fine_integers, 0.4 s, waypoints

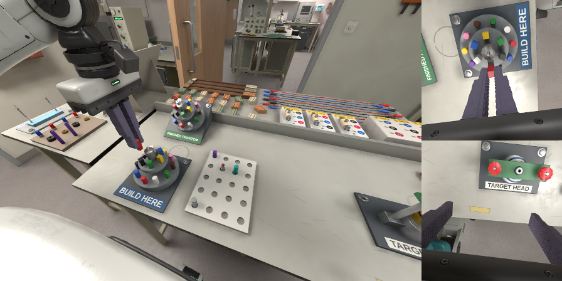R 338 -324 203, 0 0 -100, 0 -100 0, 128. L 323 308 132, 0 0 -100, -100 -5 0, 10. Base. Head 21 43. Camera 147 30 381, 68 27 -68, 36 -93 0
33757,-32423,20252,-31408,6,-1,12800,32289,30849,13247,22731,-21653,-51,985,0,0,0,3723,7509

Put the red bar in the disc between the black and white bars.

33751,-32422,20272,-31413,4,-1,12800,32328,30852,10342,22748,-21686,-17,0,-22,0,1,3726,7507
